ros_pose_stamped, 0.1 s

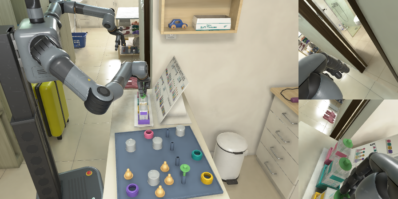R 526 -74 988, -1 -1 -100, 54 84 -1, 6, tips 17 32 124, 24 54 125, 6 55 125, -14 43 56. L 518 424 1118, 0 0 -100, -64 -77 0, 96, tips 17 13 122, 29 -106 123, 6 -107 125, -18 -107 121. Camera 168 -1184 1627, 29 81 -51, 94 -34 0
right_pose: {position: {x: 0.5260, y: -0.0741, z: 0.9882}, orientation: {x: -0.281, y: -0.960, z: 0.006, w: 0.002}}
right_gripper: {position: 0.0064}
right_thumb: {thumb_x: 0.0170, thumb_y: 0.0317, thumb_z: 0.1237}
right_index: {index_x: 0.0241, index_y: 0.0541, index_z: 0.1248}
right_middle: {middle_x: 0.0056, middle_y: 0.0552, middle_z: 0.1247}
right_ring: {ring_x: -0.0135, ring_y: 0.0426, ring_z: 0.0564}
left_pose: {position: {x: 0.5180, y: 0.4242, z: 1.1184}, orientation: {x: -0.940, y: 0.342, z: -0.002, w: 0.000}}
left_gripper: {position: 0.0960}
left_thumb: {thumb_x: 0.0169, thumb_y: 0.0126, thumb_z: 0.1220}
left_index: {index_x: 0.0291, index_y: -0.1060, index_z: 0.1235}
left_middle: {middle_x: 0.0056, middle_y: -0.1069, middle_z: 0.1246}
left_ring: {ring_x: -0.0180, ring_y: -0.1070, ring_z: 0.1210}

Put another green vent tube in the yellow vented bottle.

right_pose: {position: {x: 0.5261, y: -0.0740, z: 0.9811}, orientation: {x: -0.281, y: -0.960, z: 0.005, w: 0.001}}
right_gripper: {position: 0.0000}
right_thumb: {thumb_x: 0.0180, thumb_y: 0.0475, thumb_z: 0.1188}
right_index: {index_x: 0.0231, index_y: 0.0463, index_z: 0.1218}
right_middle: {middle_x: 0.0056, middle_y: 0.0464, middle_z: 0.1201}
right_ring: {ring_x: -0.0134, ring_y: 0.0423, ring_z: 0.0567}
left_pose: {position: {x: 0.5181, y: 0.4240, z: 1.1184}, orientation: {x: -0.940, y: 0.342, z: -0.002, w: 0.000}}
